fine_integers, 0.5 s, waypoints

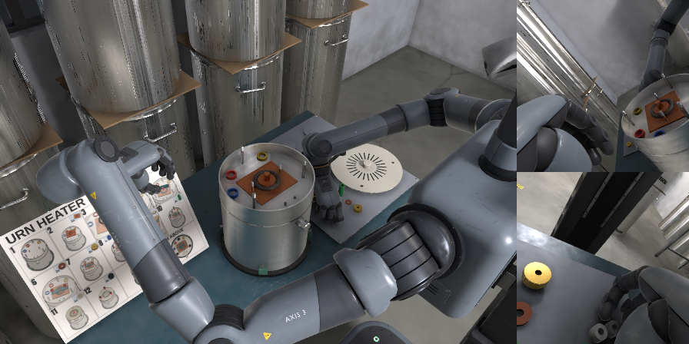R 410 -80 2, -1 0 -100, -90 44 0, 14, tips 17 25 107, 26 67 109, 6 44 75, -13 40 67. L 523 367 373, 10 -33 -94, -26 90 -35, 20, tips 17 -29 123, 25 -65 125, 6 -65 124, -14 -66 121. Base. Camera -51 624 991, 52 -48 -70, -67 -74 0
40996,-8009,175,16617,-26581,13,1364,1743,2542,10729,2583,6745,10912,560,4367,7493,-1309,4003,6662,52320,36651,37275,-4326,30122,-5362,1971,1676,-2852,12334,2513,-6491,12488,560,-6454,12440,-1423,-6554,12111,0,0,0

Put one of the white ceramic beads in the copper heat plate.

40978,-7965,-51,16628,-26603,19,1374,1773,2521,10696,2574,6680,10845,560,4381,7482,-1309,4004,6666,52309,36654,37283,-4326,30121,-5363,2006,1662,-2769,12380,2470,-6482,12512,560,-6472,12447,-1459,-6545,12115,-1,0,5
